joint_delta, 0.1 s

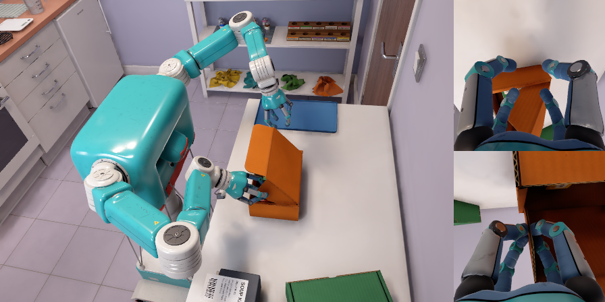R joints 90 52 -85 140 28 -87 65, 451 -108 115, 83 18 -53, 28 69 66, 2, tips 0 -8 120, 7 0 120, 0 8 120, -8 0 120. L joints 98 65 -76 117 -88 81 120, 460 195 149, 29 -4 -95, 66 73 17, 47, tips 0 31 123, 31 0 123, 0 -30 123, -30 0 123. Torso joints 385. Base. Camera 592 -751 973, -25 66 -71, 96 24 -11

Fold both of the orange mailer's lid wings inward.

R499502501497507508497498t499515490i474503478m498471474r528503477 L512400493288578561379501t500500500i500500500m500500500r500500500 B500500500
